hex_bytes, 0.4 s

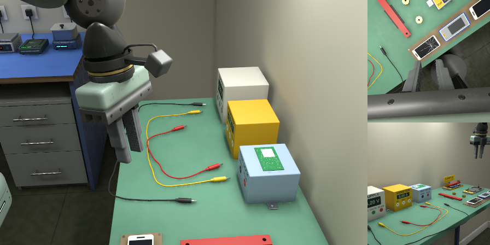R -88 325 438, 12 99 -10, -46 -3 -89, 23. Base. Camera 624, -1 53 85, 100 1 0

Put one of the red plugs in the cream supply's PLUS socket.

63C3CA8A38DB8F75DCCA5800800800
